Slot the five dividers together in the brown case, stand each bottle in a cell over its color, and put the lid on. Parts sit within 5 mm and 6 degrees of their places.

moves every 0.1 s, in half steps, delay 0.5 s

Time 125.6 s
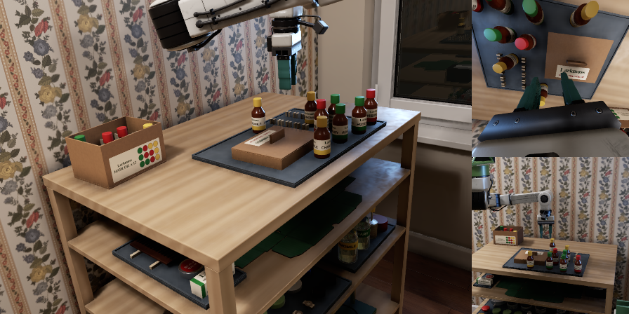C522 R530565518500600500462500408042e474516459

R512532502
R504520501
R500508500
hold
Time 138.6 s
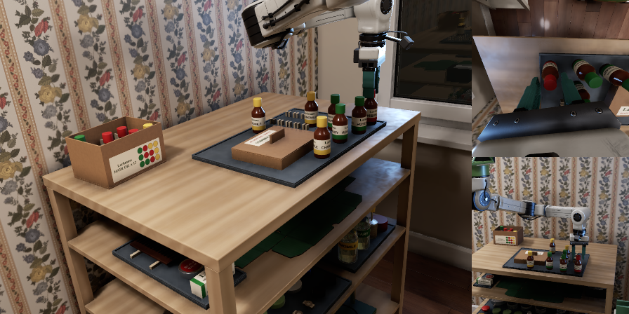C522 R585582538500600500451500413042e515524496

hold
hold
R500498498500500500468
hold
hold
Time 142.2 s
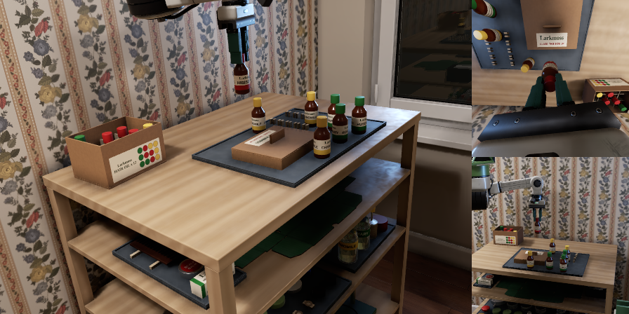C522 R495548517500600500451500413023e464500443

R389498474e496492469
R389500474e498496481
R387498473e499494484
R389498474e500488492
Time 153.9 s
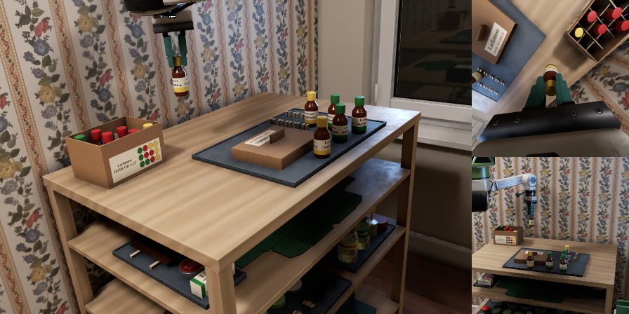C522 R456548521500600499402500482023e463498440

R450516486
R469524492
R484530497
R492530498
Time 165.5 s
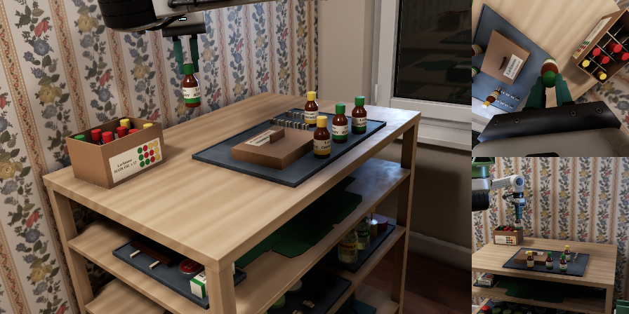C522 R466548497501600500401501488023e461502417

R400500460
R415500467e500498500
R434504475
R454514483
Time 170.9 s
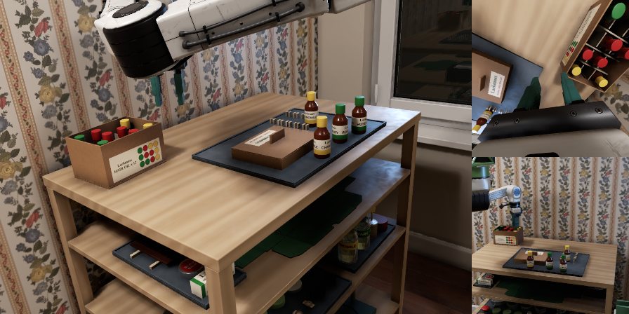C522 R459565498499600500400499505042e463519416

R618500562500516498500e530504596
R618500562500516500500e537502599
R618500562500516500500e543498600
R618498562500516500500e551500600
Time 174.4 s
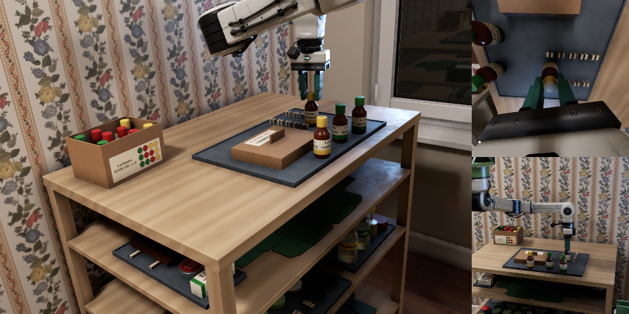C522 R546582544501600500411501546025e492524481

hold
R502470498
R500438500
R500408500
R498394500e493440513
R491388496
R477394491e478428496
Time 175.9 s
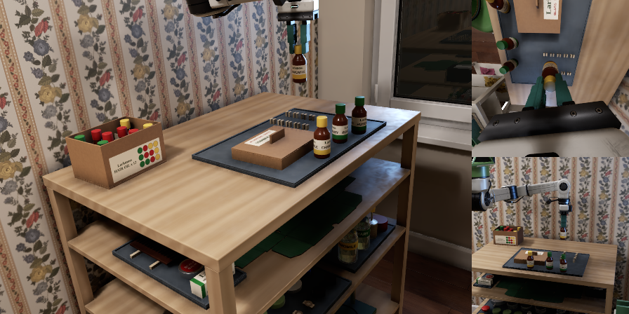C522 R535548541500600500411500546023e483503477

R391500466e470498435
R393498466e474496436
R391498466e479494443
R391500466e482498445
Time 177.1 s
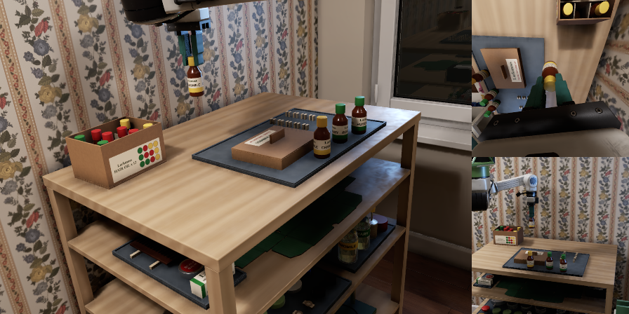C522 R466548519501600500412501548023e463501438

R446514483
R465522491
R481530494
R491532496
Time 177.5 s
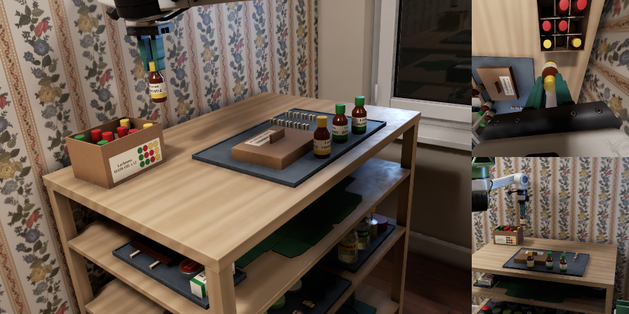C522 R443548512501600500413501548023e462500433

R496520499
R500506500
hold
hold
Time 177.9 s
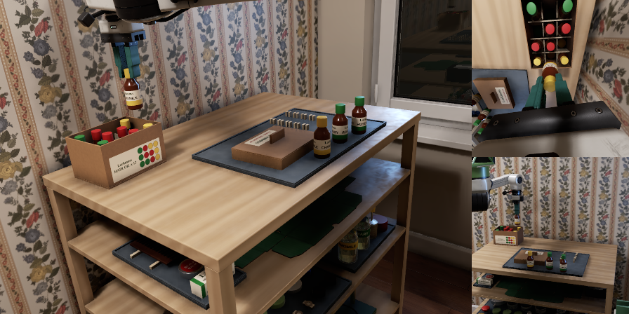C522 R431551508500600500413500549023e462501432

hold
R502516498e501506494
R505536495502500500500e498512489
R507548497e500520490
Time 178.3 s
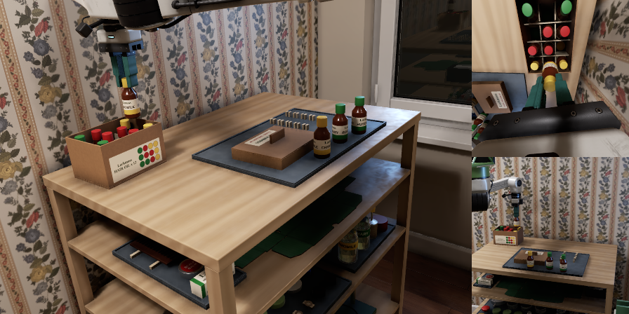C522 R430555508500600500413500549023e462503432

R504546501e502526498
R502540502
R502542500
R500548500
R500556500
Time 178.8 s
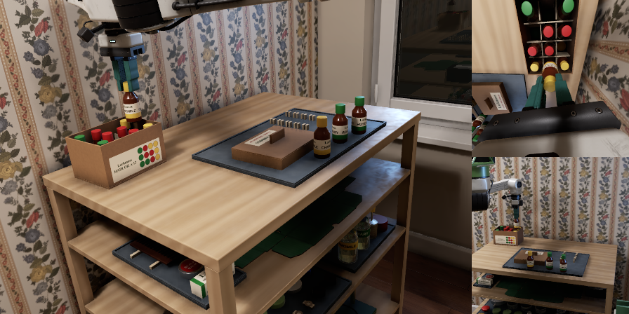C522 R430559507500600500413500549023e462504431

R500556500
R502548500
R502536500
R500524500
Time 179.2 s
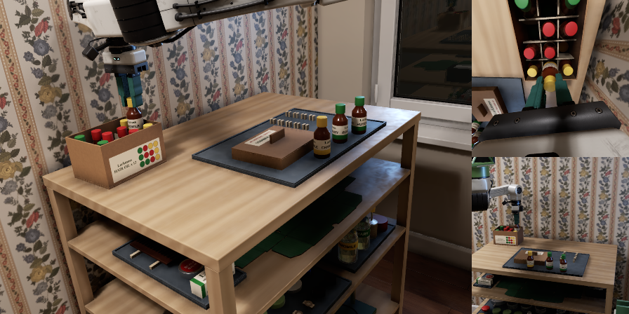C522 R430568507500600500413500549023e463510431

R500510500
R500502500
hold
hold
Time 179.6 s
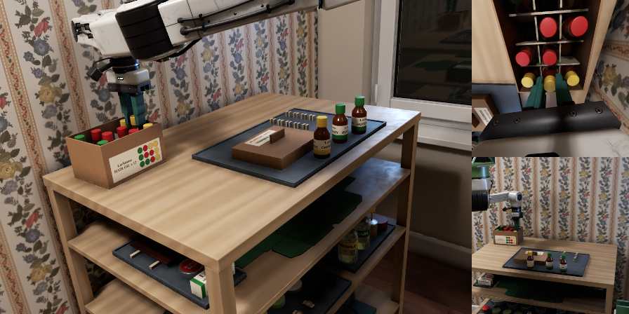C522 R431580507500600500413500549023e464516432

R500502500500500500510
R500500500500500500507
hold
hold
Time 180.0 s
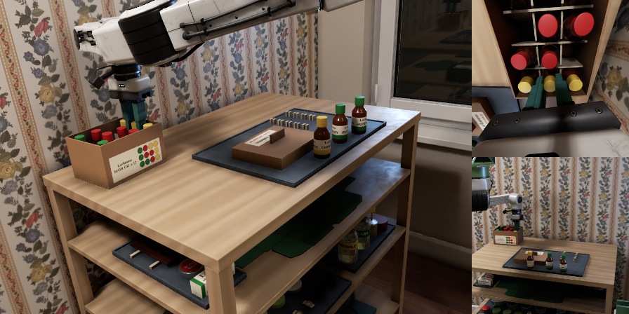C522 R430583507500600500413500549023e464518432

hold
hold
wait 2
R502472500e495478497
R506440499
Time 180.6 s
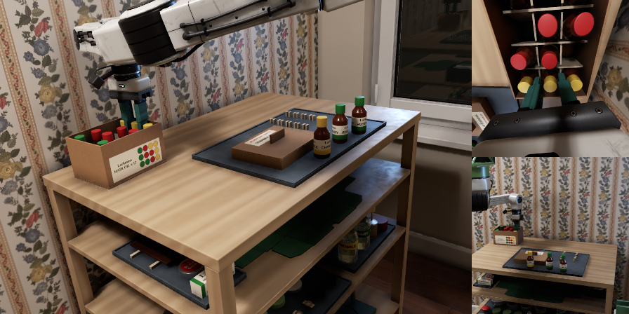C522 R430583508500600500413500549030e464518432

R523414498
R551414500500500500512
R586440501
R616476501e497500475
R630498502e500510482
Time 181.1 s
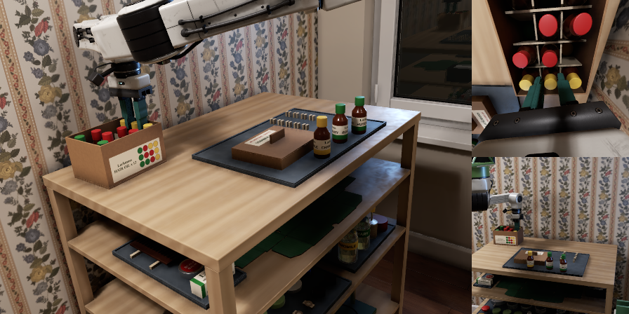C522 R431580508500600500413500549030e464516432

R634502502
R634502502
R634500502
R635500500e505514524
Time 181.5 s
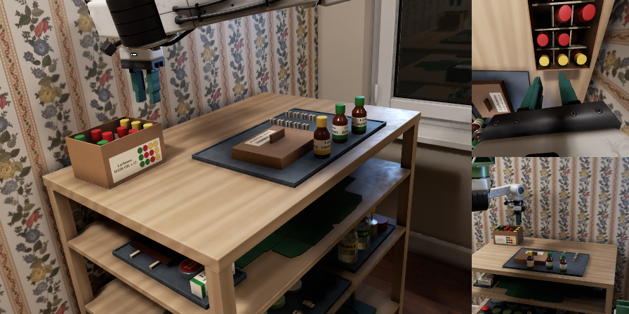C522 R444565508499600501413499549038e462510427

R634502502e507514534
R633500500e510516543
R634500502e513514556
R634500502e516510564
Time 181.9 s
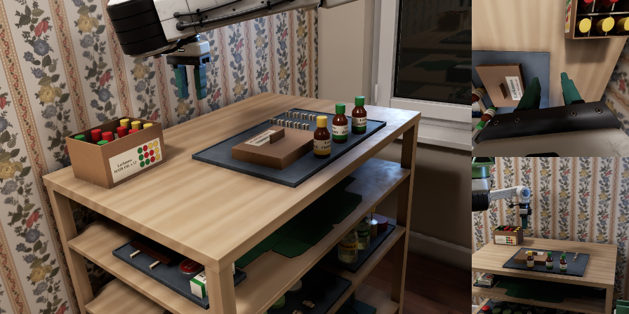C522 R471565508499600501413499549042e462513425

R632500502
R631500500e524492582
R632500502e532480594
R632500502e542490598
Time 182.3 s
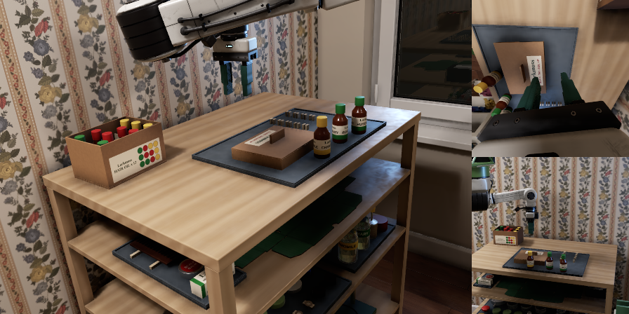C522 R499565508499600501413499549042e464516432

R628500501e552506596
R606502501e549512579
R582506500e543508562
R555514501e531514539
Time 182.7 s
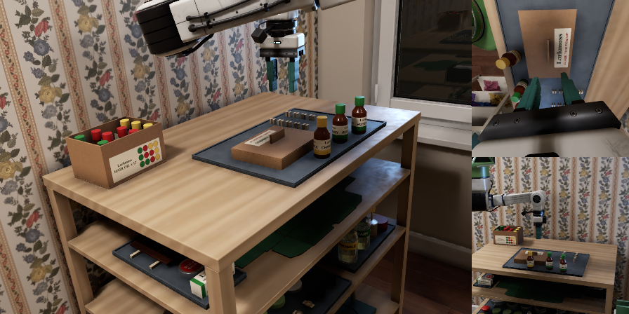C522 R526565508499600500413499549042e468517447

R536524501e522518523
R520532500e513520509
R512532500
R504520499
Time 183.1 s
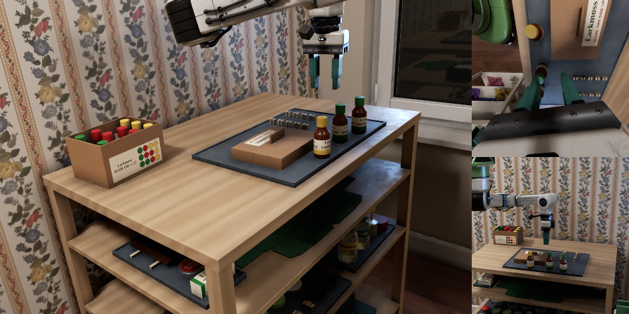C522 R551566509499600500413499549042e478516467

hold
hold
hold
hold
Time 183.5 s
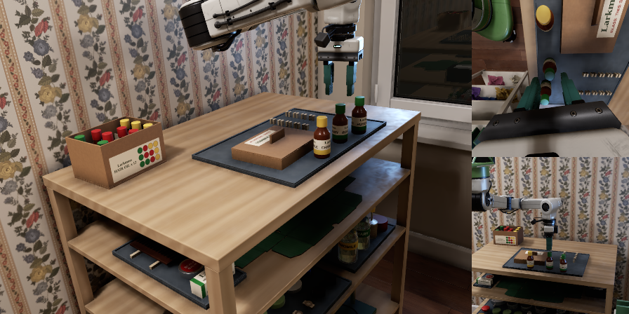C522 R558571509499600500413499549042e483519473

R500516502
R500534502
R500542500
R500538500
R500524500
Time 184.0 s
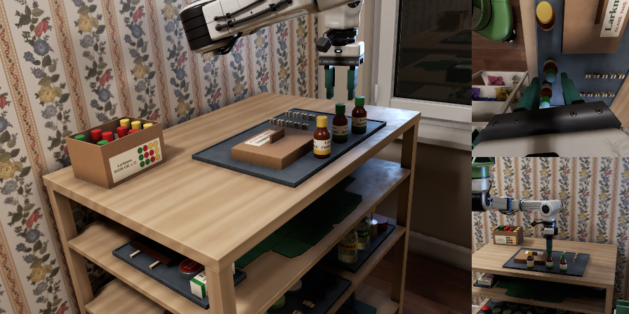C522 R558573509500600500413500549042e484521473

hold
hold
R500498500500500500460
R500500500498500500460
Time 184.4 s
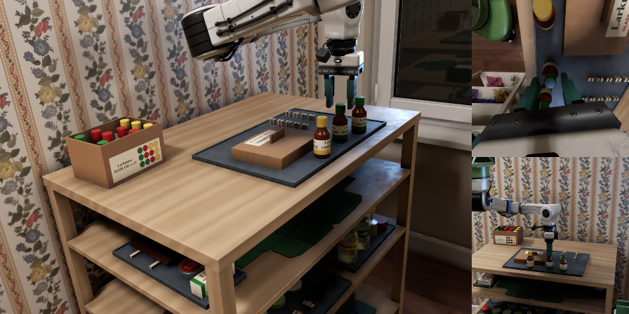C522 R558580509500600500413500549042e484524472

R500500500498500500460
hold
R500500500502500500466
hold
R500500500
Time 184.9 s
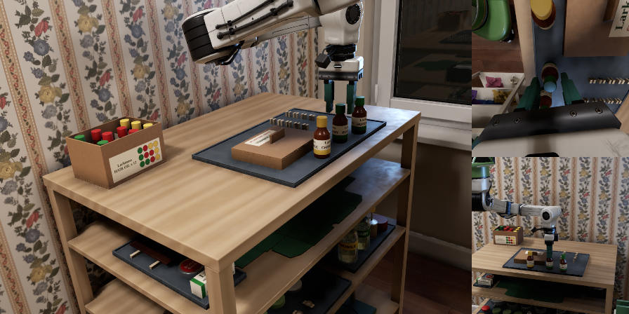C522 R558582509500600500413500549042e484526471

hold
hold
hold
hold
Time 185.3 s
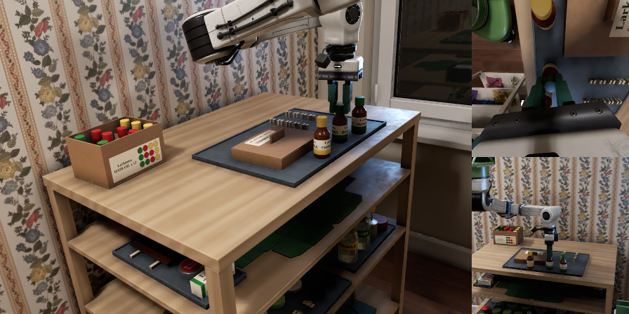C522 R558582509500600500413500549023e484526471

hold
R500472500
R500442500e494468509
R502414500e495450517
R500398500e494436519
R492390498e487410514
R480394496e482408500
R451418490e462436466
R422444484e448462435
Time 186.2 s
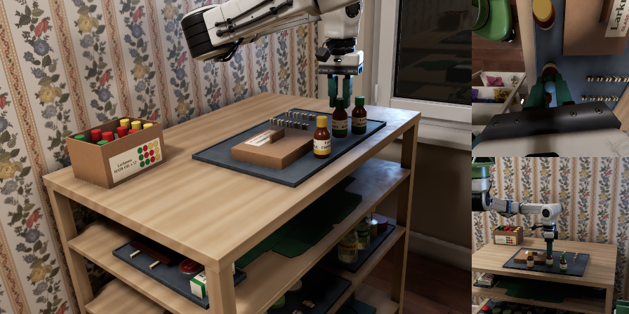C522 R558576509500600500413500549023e484523472

R400472480e437454408
R394490481e442464401
R392498480e451488398
R392500480e457502398
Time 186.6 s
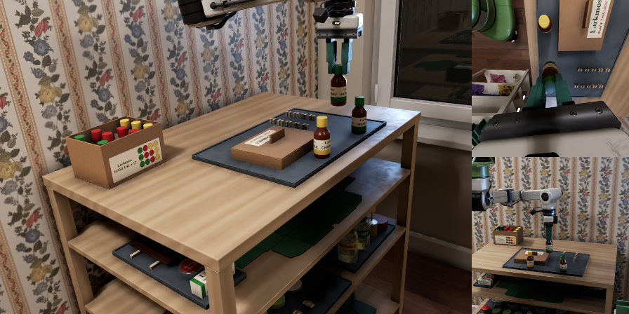C522 R556555509500600500413499549023e482506475

R392500480e468500404
R390502478e474502405
R392496480
R392500480
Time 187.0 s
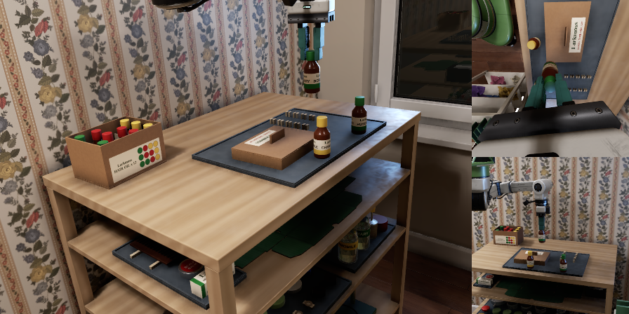C522 R537547505500600500413500549023e470498458

R392498480
R390500478
R392498480e499524445
R392498480e501530453
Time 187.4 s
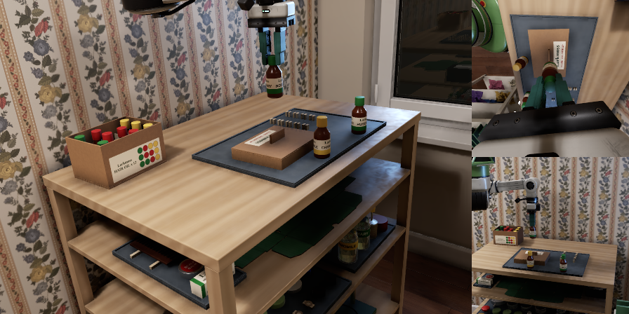C522 R514548501500600500413500549023e463498437

R392500480e502528458
R392498480e503516466
R394498481e503512476
R392498480e502504482
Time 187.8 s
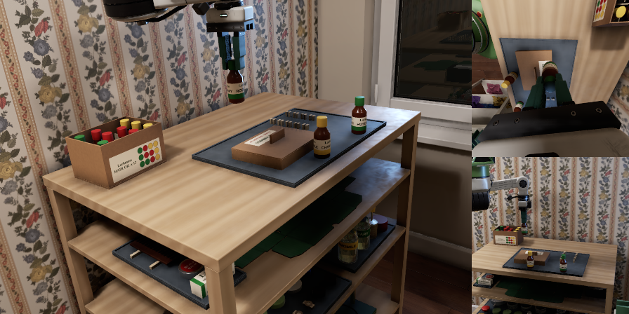C522 R491548497500600500413500549023e461499421

R392500480
R392500480
R392498480
R392498480e500502510
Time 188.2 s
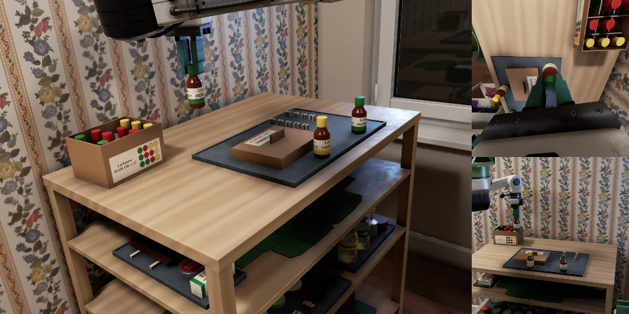C522 R468548492500600500413500549023e461505412

R394498481
R398500482
R413500487
R433504491
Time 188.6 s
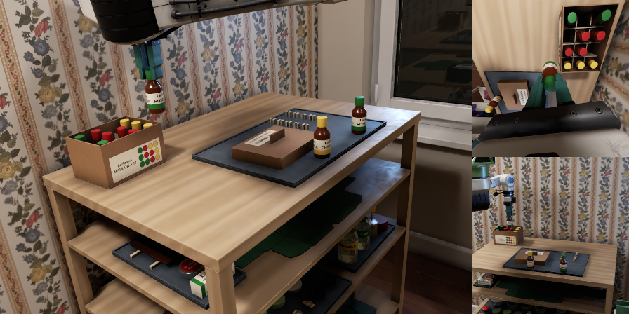C522 R446548488500600500413500549023e461505409

R452514495
R468522498e500496512
R482530498e498500508
R490528498
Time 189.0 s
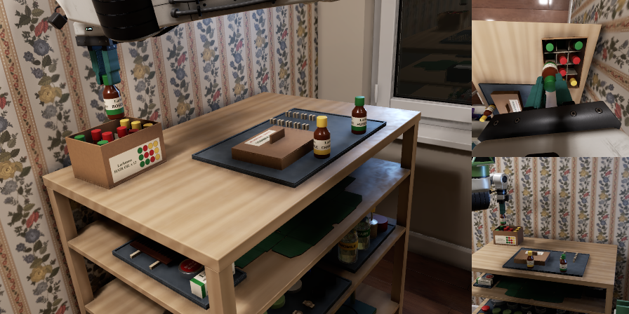C522 R423548484501600500413500549023e461504412

R496518499
R498506500
hold
hold
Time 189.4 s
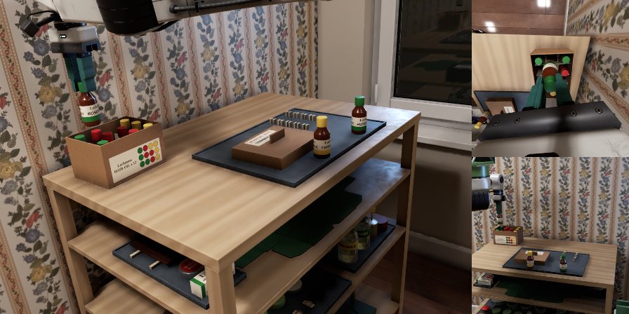C522 R412551482500600500413500549023e461503416

R502498500
hold
hold
hold
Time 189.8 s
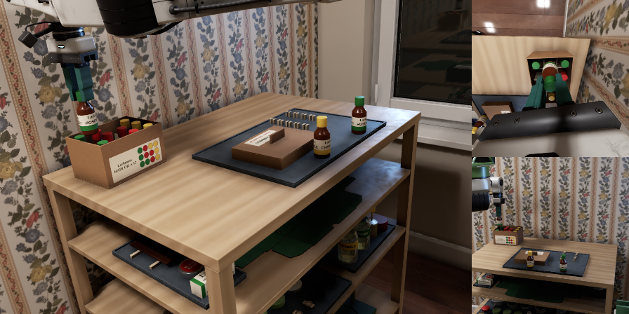C522 R410555482500600500413500549023e461504416

R502516500
R502536500498498500500
R500548498
R498546498
R498542498
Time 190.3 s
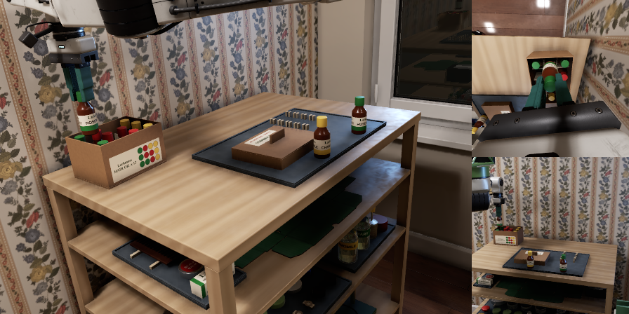C522 R411555482500600500413500549023e461504416

R500540500
R502548500
R502556500
R500556500
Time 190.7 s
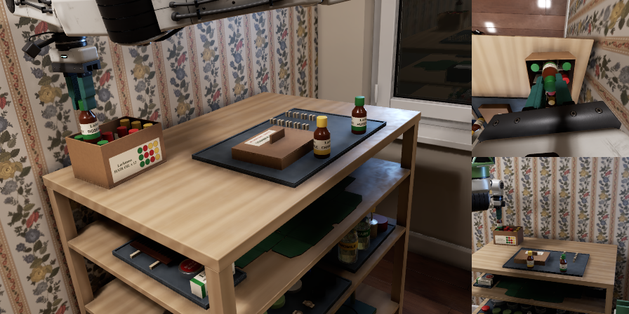C522 R411562482500600499412500548023e461507417

R500548500e505518503
R500536500
R500524498
hold
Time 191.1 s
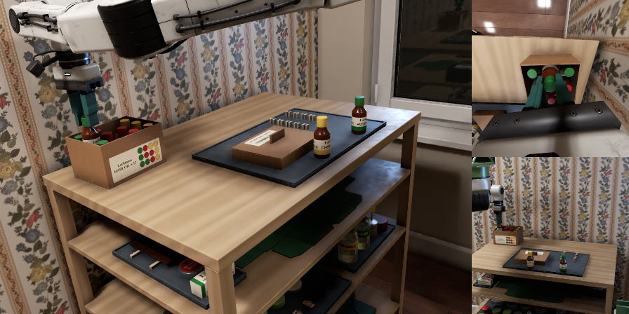C522 R411571481500600499412500548023e462513417

hold
R500500500
hold
hold
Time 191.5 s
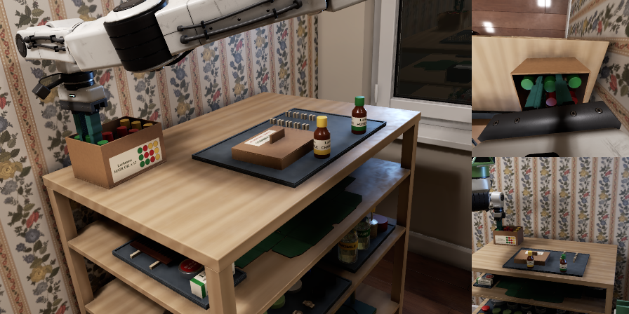C522 R410582481500600499412500548023e463517418

R500500500500500500510
R500500500500500500507
hold
hold
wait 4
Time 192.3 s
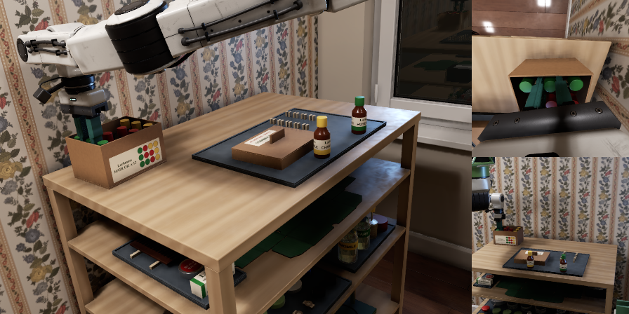C522 R410583481500600499412500548023e463518418

hold
hold
hold
R500470500
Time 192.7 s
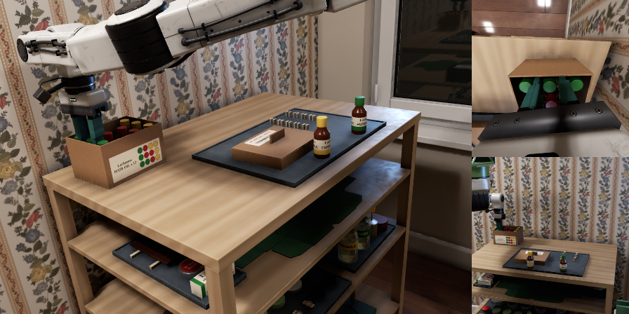C522 R410583481500600499412500548033e463518418

R506438501
R526414501
R557414501500498500512e494468458
R591442504500496498500e500486447
R619478505500494498500e506512448
